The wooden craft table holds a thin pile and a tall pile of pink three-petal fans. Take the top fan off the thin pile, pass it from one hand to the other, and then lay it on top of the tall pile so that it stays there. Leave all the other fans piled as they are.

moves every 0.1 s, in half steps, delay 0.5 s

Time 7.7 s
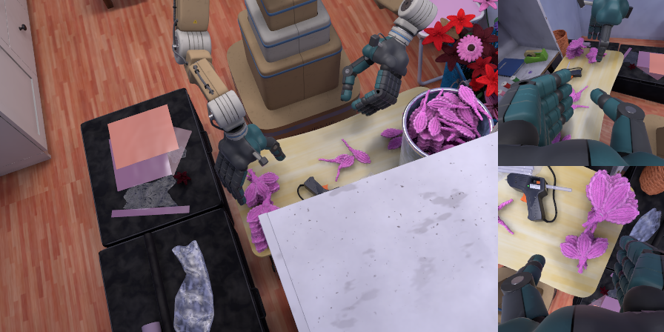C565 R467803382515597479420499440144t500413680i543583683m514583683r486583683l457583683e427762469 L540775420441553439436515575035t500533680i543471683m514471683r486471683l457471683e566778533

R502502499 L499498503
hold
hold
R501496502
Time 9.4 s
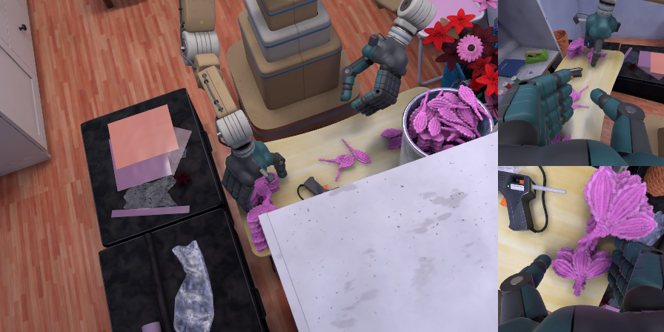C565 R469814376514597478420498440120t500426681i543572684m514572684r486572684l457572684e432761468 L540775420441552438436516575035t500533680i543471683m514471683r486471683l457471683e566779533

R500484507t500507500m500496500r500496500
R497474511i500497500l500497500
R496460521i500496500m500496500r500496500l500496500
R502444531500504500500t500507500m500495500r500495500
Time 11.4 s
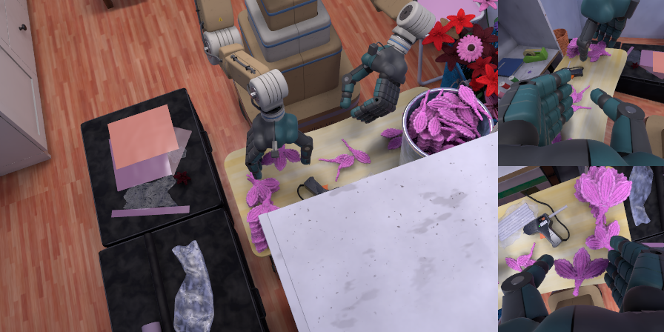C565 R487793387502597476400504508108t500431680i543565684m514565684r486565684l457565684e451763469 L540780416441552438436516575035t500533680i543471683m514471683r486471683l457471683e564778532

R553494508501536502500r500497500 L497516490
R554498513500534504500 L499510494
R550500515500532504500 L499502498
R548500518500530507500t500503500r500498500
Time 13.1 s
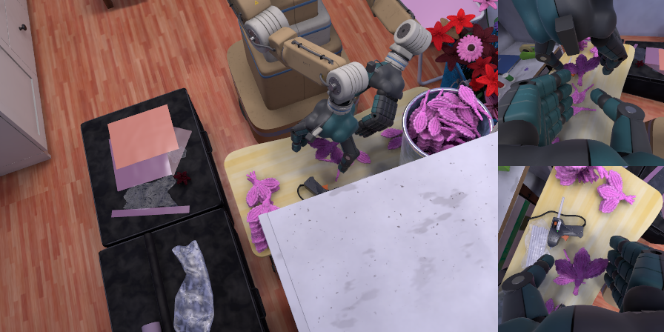C565 R516792392480596482428499570107t500432681i543564683m514564683r486564683l457564683e481750468 L539789411441552438435516575035t500533680i543471683m514471683r486471683l457471683e563778530

R499496503 L498498501
L488502491498502501500
L473508477497504502500
L463512468495504503500
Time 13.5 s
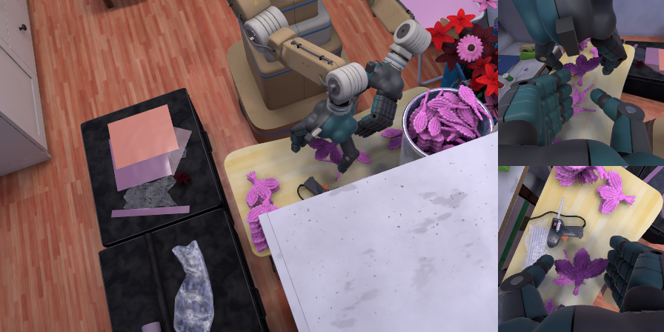C565 R515792391480596482429499570107t500431680i543564683m514564683r486564683l457564683e481750468 L539789411441552438435516575035t500533680i543471683m514471683r486471683l457471683e562778530

L463514468496502505500
L470510476498502504500
L479504484
L489500493498500501500
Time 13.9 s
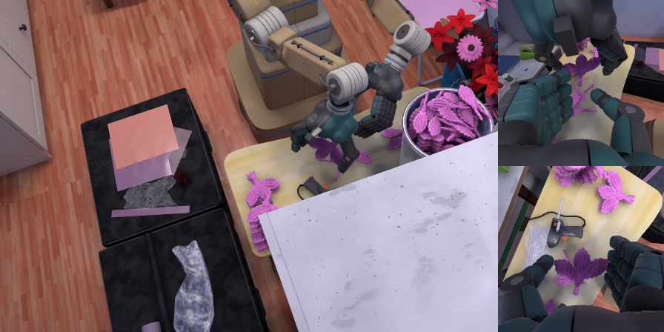C565 R516792392480596482429499570107t500431680i543564683m514564683r486564683l457564683e481750468 L537790409440551438436516575035t500533680i543471683m514471683r486471683l457471683e561777528

hold
hold
hold
L500496500t500498500i500501500m500501500r500501500l500501500
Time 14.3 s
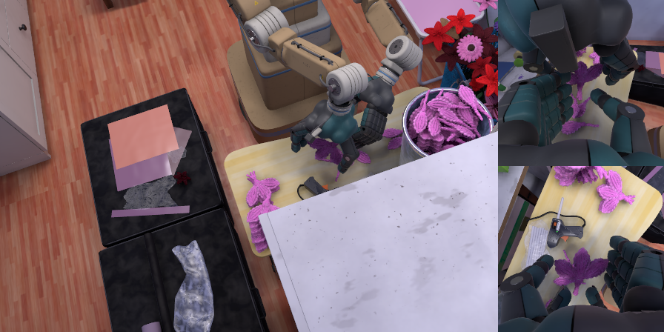C565 R516792391480596482429499570107t500431680i543564683m514564683r486564683l457564683e481750468 L530793402437548439438516577035t500533680i543471683m514471683r486471683l457471683e558775524

L502496499t500495500i500504500m500504500r500504500l500504500
Lt500495500
Lt500495500i500504500m500504500r500504500l500504500
Lt500495500i500504500m500504500r500504500l500504500
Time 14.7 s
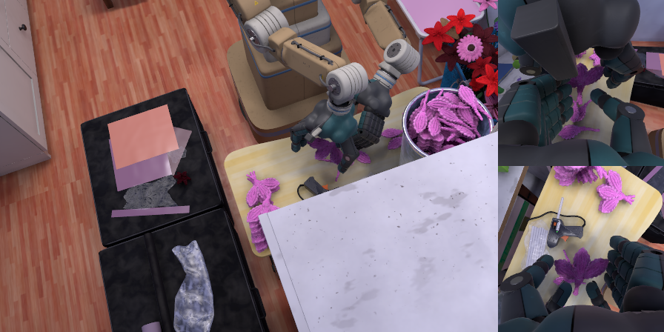C565 R515792391480596482429499570107t500431680i543564683m514564683r486564683l457564683e481750468 L529793402437548439437516576035t500533680i543471683m514471683r486471683l457471683e558775524

Lt500495500i500504500m500504500r500504500l500504500
L498498501t500495500i500504500m500504500r500504500l500504500
Lt500495500i500504500m500504500r500504500l500504500
Lt500495500i500504500m500504500r500504500l500504500
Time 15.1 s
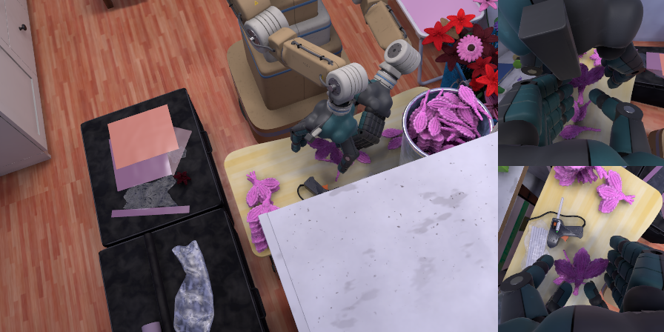C565 R516792391480596482429499570107t500431680i543564683m514564683r486564683l457564683e481750468 L530793401437548439437516576028t500528680i543475683m514475683r486475683l457475683e558775523

Lt500495500i500504500m500504500r500504500l500504500
Lt500495500i500504500m500504500r500504500l500504500
Lt500495500i500504500m500504500r500504500l500504500
Lt500501500i500504501m500504501r500504501l500504501
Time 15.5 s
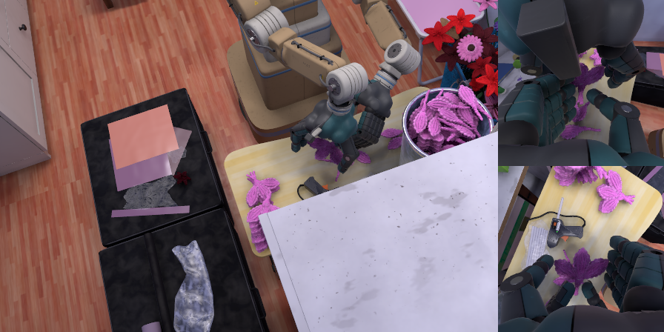C565 R515792391480596482429499570107t500431680i543564683m514564683r486564683l457564683e481750468 L530794401437548439437516576018t500524680i543480683m514480683r486480683l457480683e558775523

Lt500501500i500504501m500499501r500504501l500504501
Li500505500m500498500r500505500l500505500
Li500506500r500506500l500506500
hold
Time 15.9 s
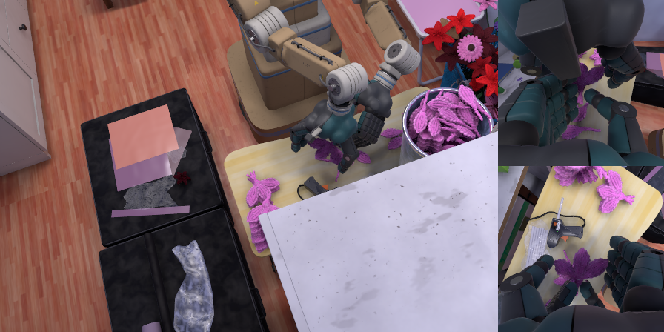C565 R516792391480596482429499570107t500431680i543564683m514564683r486564683l457564683e481750468 L530794401437548439437516576009t500519681i543484683m514484683r486484683l457484683e558775523

Rt500501501 Lt500498500i500503500m500500499r500503500l500503500
Lt500495498i500502499m500501499r500501499l500502499
Lt500491496i500503498m500503498r500503498l500503498
Lt500489496i500504498l500504498
Lm500504498r500504498
Rt500500499 Lt500491497
Rt500499500i500501500m500501500r500501500l500501500 L499496503
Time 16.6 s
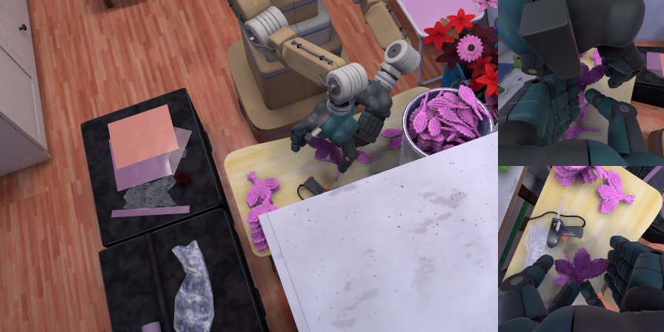C565 R515792391480596482429499570107t500431680i543564683m514564683r486564683l457564683e481750468 L530794401437548438437516576008t500521681i543488684m514488684r486488684l457488684e558775523

Rt500498500i500502500m500502500r500502500l500502500 Lt500495498i500502499m500502499r500502499l500502499
Rt500497500i500503500m500503500r500503500l500503500
Rt500494500i500506500m500506500r500506500l500506500
Rt500490500i500510500m500510500r500510500l500510500
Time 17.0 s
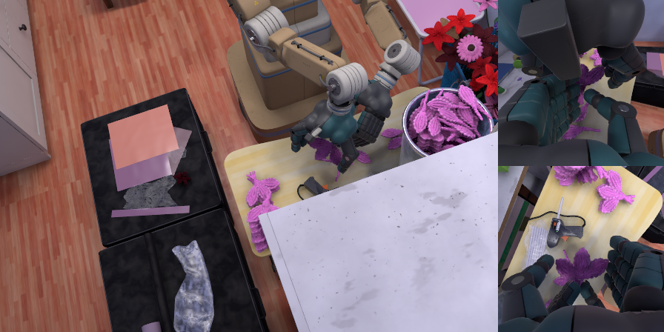C565 R516792391480596482429499570107t500432680i543564683m514564683r486564683l457564683e481750468 L530793401437548438437516576005t500519680i543488683m514488683r486488683l457488683e558775523

Rt500486500i500512500m500512500r500512500l500512500
Rt500487500i500510501m500510501r500510501l500510501
Ri500509500m500509500r500509500l500509500
Ri500506500m500506500r500506500l500506500
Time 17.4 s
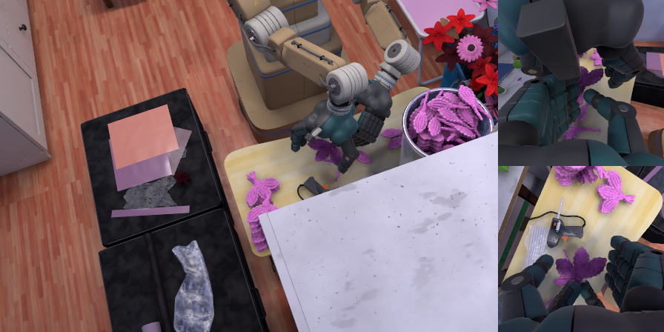C565 R516792391480596482429499570112t500429680i543567683m514567683r486567683l457567683e481750468 L530793401437548438437516576005t500519680i543488683m514488683r486488683l457488683e558775523

hold
Rt500499500
hold
hold
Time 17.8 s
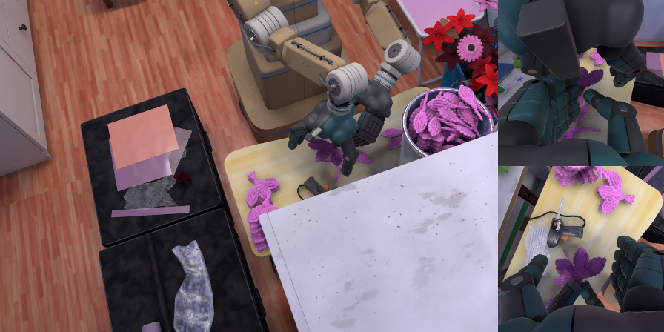C565 R516792391480596482429499570138t500416680i543580684m514580684r486580684l457580684e481750468 L530793401437548438437516576005t500519680i543488683m514488683r486488683l457488683e558775523

hold
hold
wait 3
R498494501
R494478497499498503500
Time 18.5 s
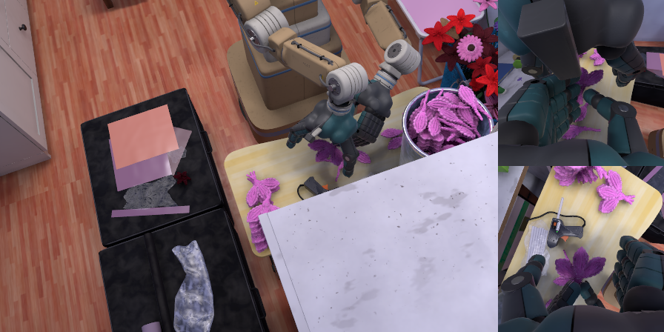C565 R515792391480596482429499570144t500414680i543583683m514583683r486583683l457583683e481750468 L530793401437548438437516576004t500519680i543488683m514488683r486488683l457488683e558775523

R487460494498496504500
R478444485492494507500
R468436477489492509500
R458434464484490509500
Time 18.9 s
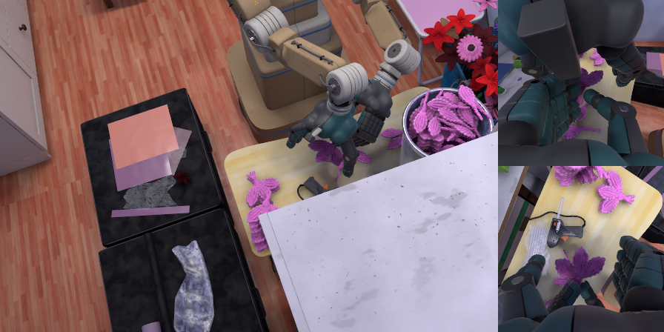C565 R515792391480596482429499570144t500414680i543583683m514583683r486583683l457583683e481750468 L530793401437548438437516576004t500518680i543488683m514488683r486488683l457488683e558775523

R447438452480488509500
R437452447473486509500
R428468445470486508500
R426482448469488511500 Lt500496499
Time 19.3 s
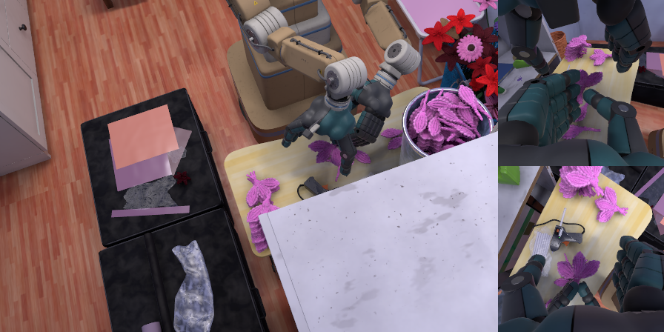C565 R511781388477594476426499567144t500414680i543583683m514583683r486583683l457583683e480748466 L530793401437548438437516576004t500518679i543488683m514488683r486488683l457488683e558775523

R424488449468488512500
R426494457469488511500
R425496463469486514500
R430494471470486515500
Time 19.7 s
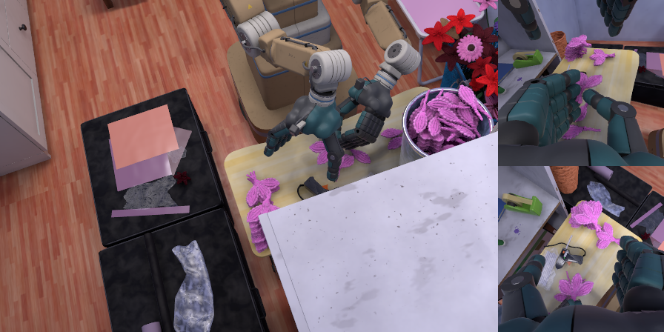C565 R498771376475587458419505559144t500414680i543583683m514583683r486583683l457583683e473751465 L530793401437548439437516576003t500517679i543489683m514489683r486489683l457489683e558775523

R433494477470486515500
R439492482471486517500
R442492488472486516500
R449488495472486516500
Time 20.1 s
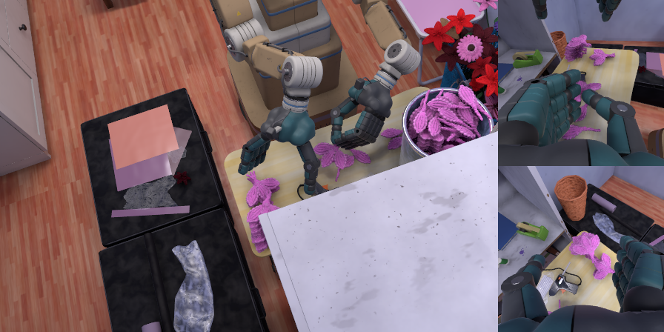C565 R482770365473573437413510548144t500414680i543583683m514583683r486583683l457583683e462760469 L530793401437548439437516576000t500515679i543489683m514489683r486489683l457489683e558775523

R452488500473486518500
R460486507475486517500
R467484510477486516500
R473484513480488517500
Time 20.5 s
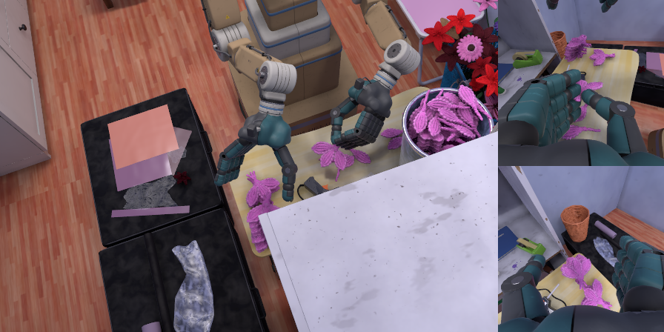C565 R468768360474555420407508536144t500414680i543583683m514583683r486583683l457583683e451769478 L529793401437548439438516576000t500515679i543489683m514489683r486489683l457489683e558775523

R480486514483490515500
R490490511490494506500
hold
hold
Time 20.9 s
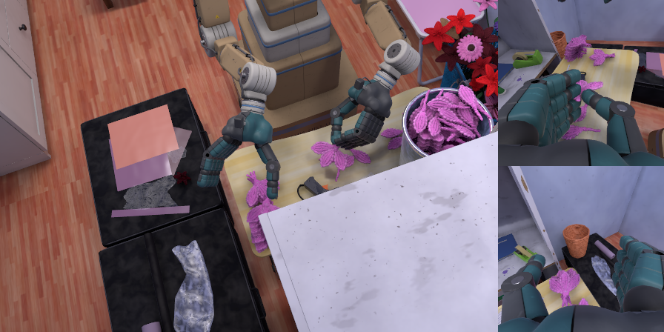C565 R459765360478536409403502525144t500414680i543583683m514583683r486583683l457583683e440775488 L529793401437548439438516576000t500515679i543489683m514489683r486489683l457489683e558775523

R501498502500500500500
R501496502
hold
Re501502490 Le505502493
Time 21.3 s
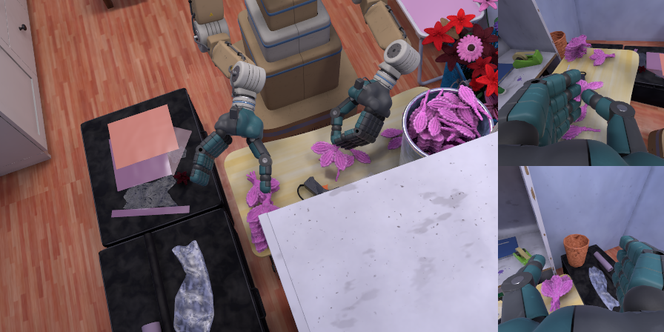C565 R456764362480527406402497520144t500414680i543583683m514583683r486583683l457583683e436778493 L529793401437548439437516576000t500515679i543489683m514489683r486489683l457489683e558775523

R501494502e500508488 L501494502e506508490
Re500512484 Le506514490
Re500514484 Le506516490
Re499518482 Le506520490
R502492503e500520479 Le506524487
Re498524476 Le508528486
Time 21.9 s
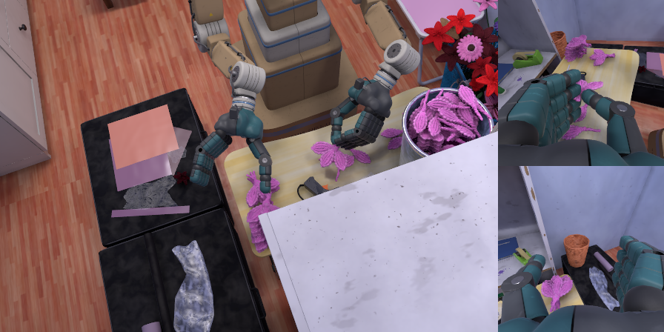C565 R456764362481528406402497519144t500414680i543583683m514583683r486583683l457583683e436779492 L529793401437548439437516576000t500515679i543489683m514489683r486489683l457489683e558776523

Re497524474 Le507530484
Re496526473 L501494502e509532483
Re496528470 Le511534482
Re494528466 Le510536481
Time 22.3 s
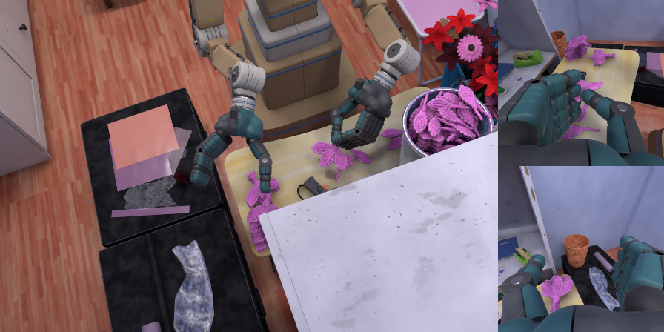C565 R456764362480528406402497520144t500414680i543583683m514583683r486583683l457583683e435783490 L529793401438548438437516576000t500515679i543489683m514489683r486489683l457489683e559781522

R501492502e494528466 Le511536480
Re494528466 Le513536479
Re495526464 Le512536477
Re495526464 Le514534476
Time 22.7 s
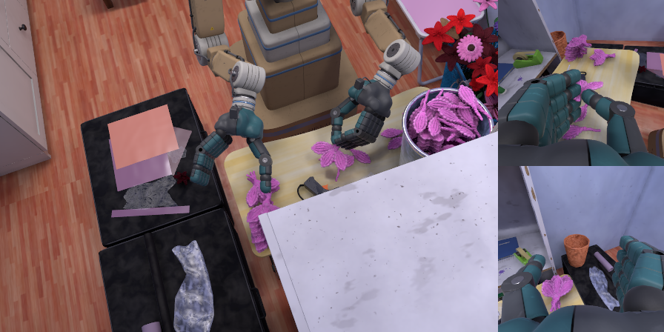C565 R456764362481528406402497520144t500414680i543583683m514583683r486583683l457583683e434789485 L530793401438548438437516576000t500515679i543489683m514489683r486489683l457489683e560789520

Re495526464 Le514534476
Re495524464 Le514534476
Re495524464 Le515532475
R502496503e493522465 Le515532475
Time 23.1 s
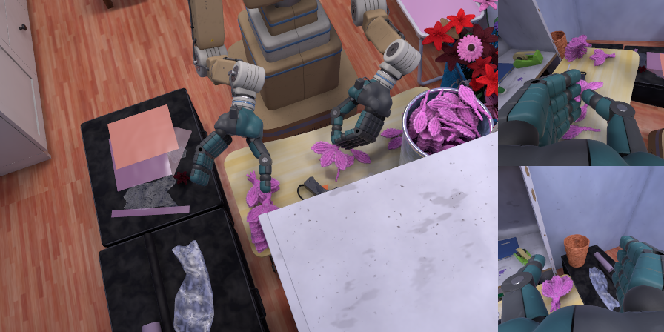C565 R456764362481528406402497520144t500414680i543583683m514583683r486583683l457583683e432795478 L529793401438548438437516576000t500515679i543489683m514489683r486489683l457489683e561797516

Re494522462 Le515532475
R499496503e493520460 Le516532472
Re493518460 L501498502e518532471
Re493518460 Le518530471
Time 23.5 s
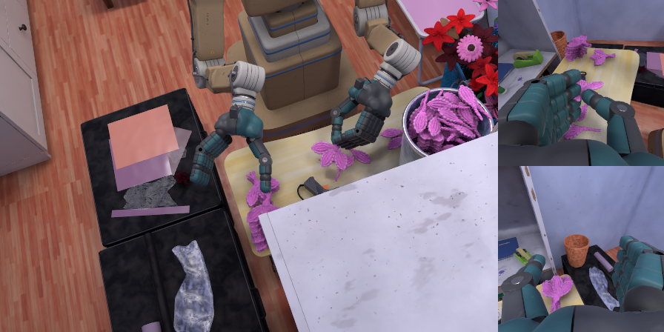C565 R456763362480528406402497520144t500414680i543583683m514583683r486583683l457583683e430801470 L529793401438548438437516576000t500515679i543489683m514489683r486489683l457489683e563805512

R501496502e496514465 Le515526475
Re498512473 L501496502e513518479
Re499508482 Le512514484
R502498503e501508486 L501498502e509512488
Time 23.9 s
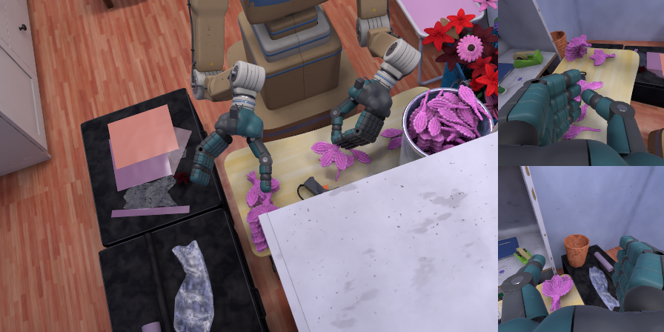C565 R456764362480528406402497520144t500414680i543583683m514583683r486583683l457583683e428805462 L529793401438548438437516576000t500515679i543489683m514489683r486489683l457489683e566812507

R501500502501500502500e501508490 Le506510490
Re503506494 L499500503
R501496502
hold
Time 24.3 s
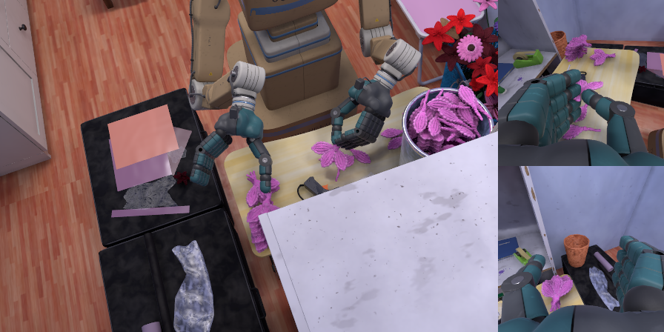C565 R456764362480527406402498520144t500414680i543583683m514583683r486583683l457583683e426807456 L529793401437548438437516576000t500515679i543489683m514489683r486489683l457489683e568817502

hold
hold
L496498489499496503500
L489496474499492503500
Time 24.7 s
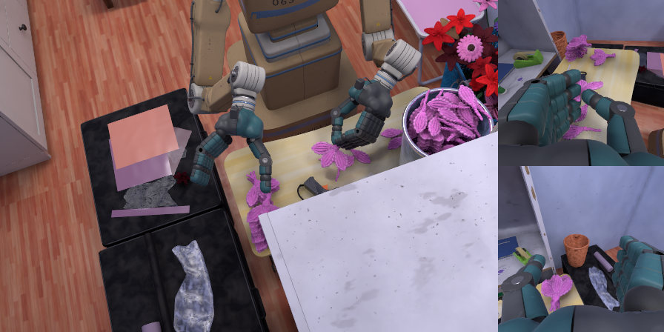C565 R456764362480528406402497520144t500414680i543583683m514583683r486583683l457583683e426808454 L529793401437548439438516576000t500515679i543489683m514489683r486489683l457489683e569819501

L477490460501492502500
L469484451504494502500t500498499i500502500r500502500l500502500
L457480442505496501500t500497499m500502500
L448476438507498500500t500496499
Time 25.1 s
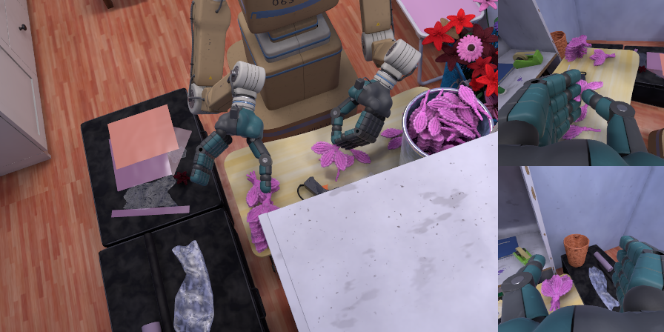C565 R456764362480528406402497520144t500414680i543583683m514583683r486583683l457583683e426808454 L529793400438547438437516576000t500515679i543489683m514489683r486489683l457489683e568819501

L438470434507502500500t500496498
L437468435506506499500t500495498i500502499m500502499r500502499l500502499
L435466436506508499500
L435468441507508500500
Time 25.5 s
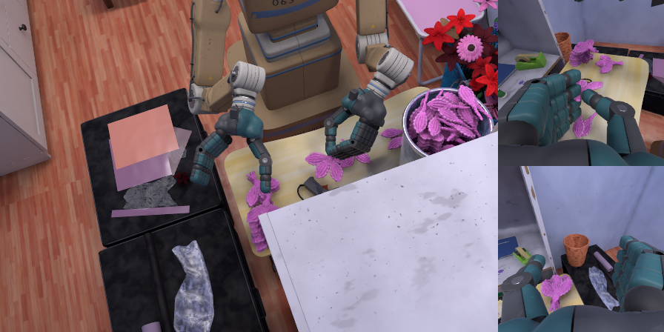C565 R456764362480528406402497520144t500414680i543583683m514583683r486583683l457583683e426808454 L522791389439548437433513573000t500515679i543490683m514490683r486490683l457490683e561813493

L436472445505510504500
L440474449501510506500
L448480454496510509500
L456486463492508514500
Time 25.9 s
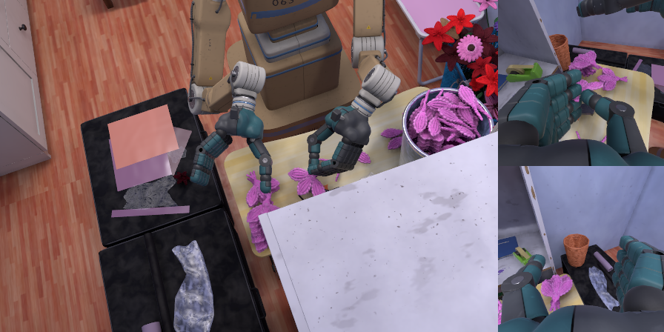C565 R456764362480528406402497520144t500414680i543583683m514583683r486583683l457583683e426808454 L508785374437552443437508577000t500512678i543491682m514491682r486491682l457491682e555799479

L468498473487508521500
L478506483481506527500
L493518492477504532500
L501524502475502533500
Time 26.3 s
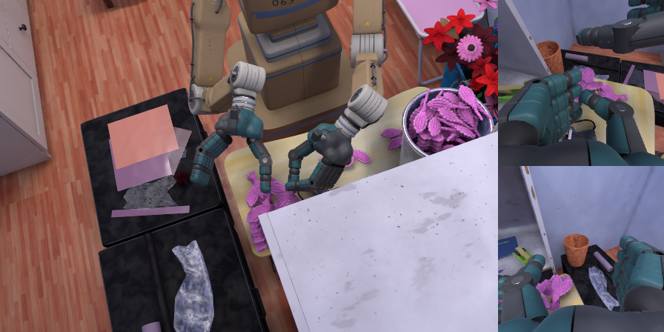C565 R456764362480528406402497520144t500414680i543583683m514583683r486583683l457583683e426808454 L494781362430551450443504582000t500511677i543492682m514491682r486491682l457492682e553783469

L511524507476498530500
L513520511478498526500
L511510510488498516500
hold
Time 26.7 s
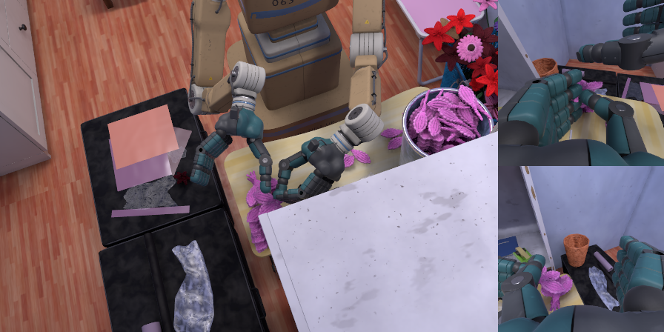C565 R456764362480528406402497520144t500414680i543583683m514583683r486583683l457583683e426808454 L488782357420531449448504585000t500511677i543492682m514491682r486491682l457492682e553785470

L500494504498500501500
Lt500501500
hold
L502498503
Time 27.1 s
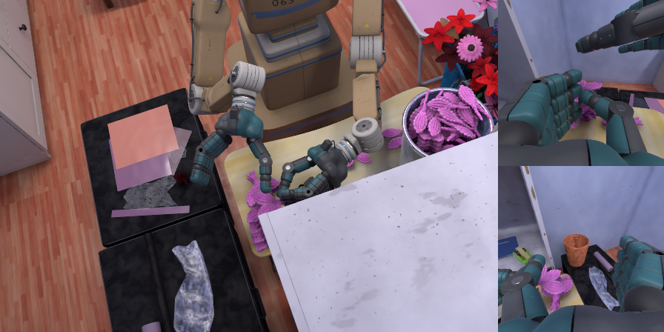C565 R456764362480528406402497520144t500414680i543583683m514583683r486583683l457583683e426808454 L490787358417509445446506584000t500511677i543492682m514491682r486491682l457492682e554795476

L500508504
L500518504
L502524503
L503524505
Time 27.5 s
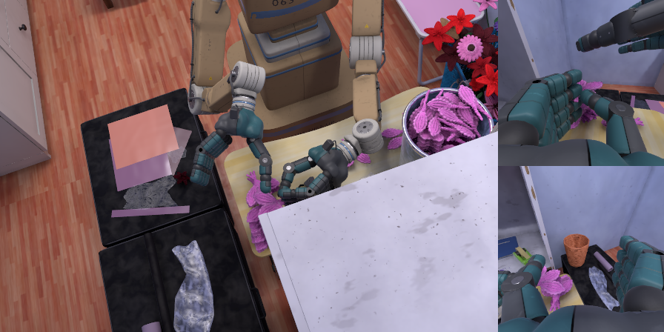C565 R456764362480528406402497520144t500414680i543583683m514583683r486583683l457583683e426808454 L490787358417509445446506584000t500512678i543492682m514492682r486492682l457492682e553795476

L503520505
L500516504
L500512504
L500506504
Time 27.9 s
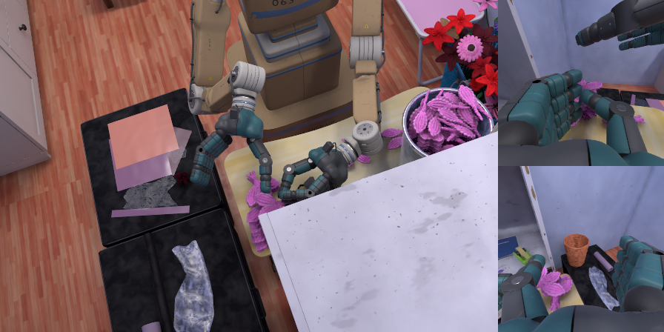C565 R456764362480528406402497520144t500414680i543583683m514583683r486583683l457583683e426808454 L490791358417509445446506584000t500513678i543492682m514492682r486492682l457492682e553796477

L500500504
hold
hold
hold
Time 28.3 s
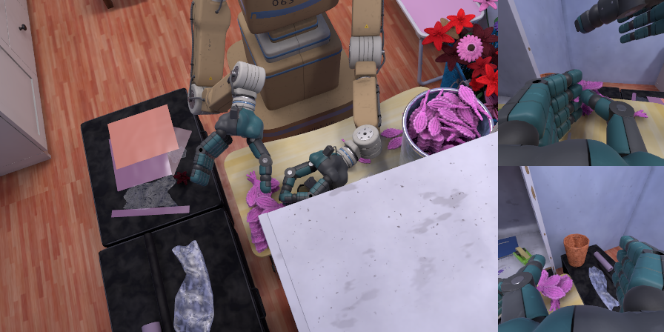C565 R456764362480528406402497520144t500414680i543583683m514583683r486583683l457583683e426808454 L491796358417509445446506584000t500513678i543492682m514492682r486492682l457492682e553797477

hold
L502494508
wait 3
L497494502502500496500
L496496500503500494500
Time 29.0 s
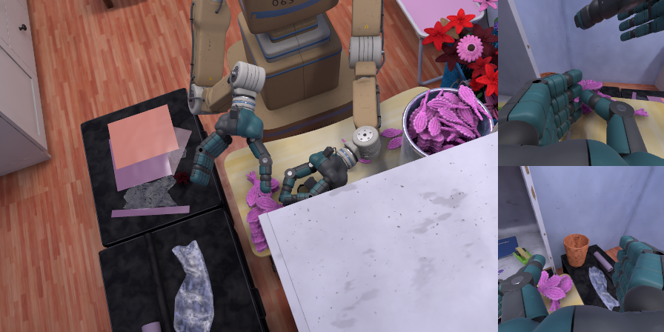C565 R456764362480528406402497520144t500414680i543583683m514583683r486583683l457583683e426808454 L491796358417509445446506584000t500513678i543492682m514492682r486492682l457492682e553797478

L496494500503500494500t500499500
L497496502
L498494504502500499500
hold
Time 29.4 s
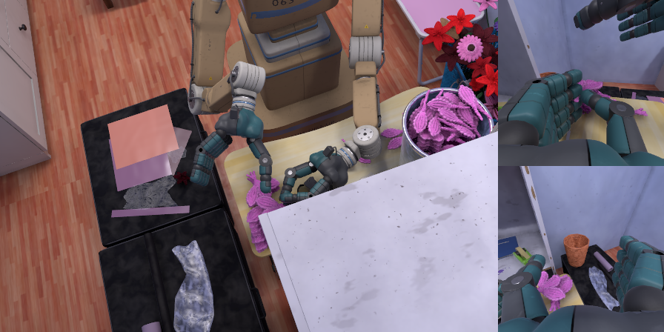C565 R456764362480528406402497520144t500414680i543583683m514583683r486583683l457583683e426808454 L491796358417510445446506584000t500513678i543492682m514492682r486492682l457492682e553797477

hold
hold
Lt500501501i500498501m500498501r500498501l500498501
Lt500508502i500492501m500492501r500492501l500492501
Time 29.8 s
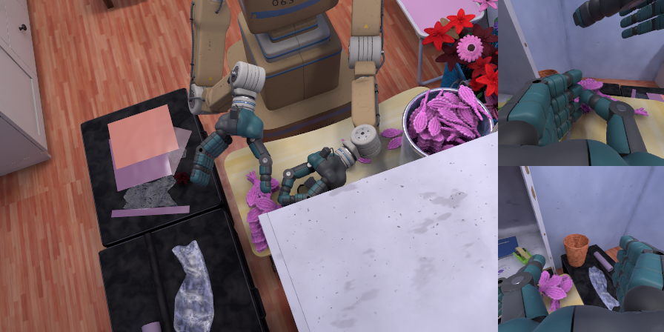C565 R456764362480528406402497520144t500414680i543583683m514583683r486583683l457583683e426808454 L490797358417514446446506584000t500512678i543492682m514492682r486492682l457492682e553795477

Lt500515502i500485501m500493500r500493500l500485501
Lt500516502i500486501m500486501r500486501l500486501
Li500488501m500486501r500486501l500488501
Lm500488501r500488501
Li500496500m500491500r500491500l500496500
hold
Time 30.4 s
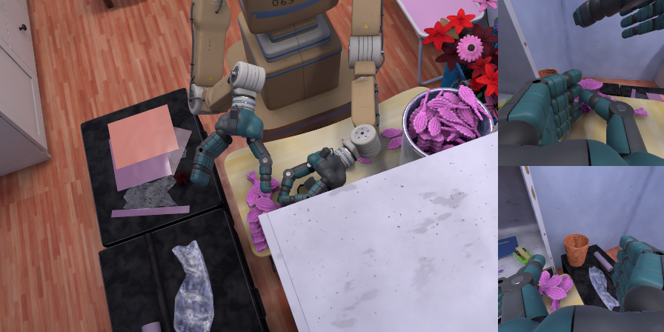C565 R456764362480528406402497520144t500414680i543583683m514583683r486583683l457583683e426808454 L490796358417514446446506584001t500515679i543488683m514488683r486488683l457488683e553795477

hold
hold
Lm500498500r500498500
hold
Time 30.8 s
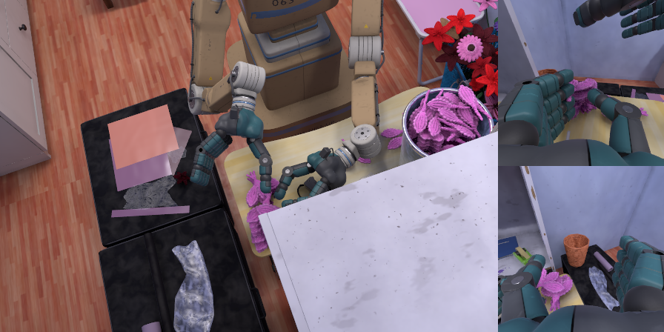C565 R456764362480528406402497520144t500414680i543583683m514583683r486583683l457583683e426808454 L490796358417514446446506584029t500528680i543473684m514473684r486473684l457473684e553795477

hold
Lm500499500r500499500
hold
Lm500500499r500500499
hold
R499500498503496501500 L500494507m500501500r500501500
R497508488511492503500 L497494511500498500500
R493518476518488503500 L494494513500496500500
R492522470523484503500 L491494517500494500500
